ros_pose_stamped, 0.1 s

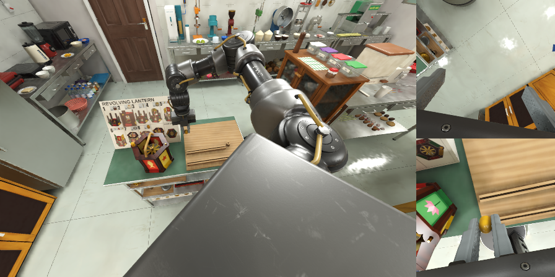R 506 -354 205, 0 0 -100, -62 -78 0, 17. L 483 409 498, 0 0 -100, 0 100 0, 110. Base. Head -49 51. Camera 100 -58 747, 41 -48 -78, -76 -65 0
right_pose: {position: {x: 0.5063, y: -0.3542, z: 0.2054}, orientation: {x: 0.944, y: -0.329, z: -0.001, w: 0.000}}
right_gripper: {position: 0.0173}
left_pose: {position: {x: 0.4832, y: 0.4089, z: 0.4982}, orientation: {x: 0.000, y: -1.000, z: 0.000, w: 0.000}}
left_gripper: {position: 0.1100}
base: {forward: 0.0000, left: 0.0000, turn_left: 0.000}
head: {pan: -0.863, tilt: 0.891}

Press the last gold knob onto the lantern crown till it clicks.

right_pose: {position: {x: 0.5273, y: -0.3048, z: 0.2203}, orientation: {x: 0.944, y: -0.329, z: -0.001, w: 0.000}}
right_gripper: {position: 0.0001}
left_pose: {position: {x: 0.4832, y: 0.4091, z: 0.4983}, orientation: {x: 0.000, y: -1.000, z: 0.000, w: 0.000}}
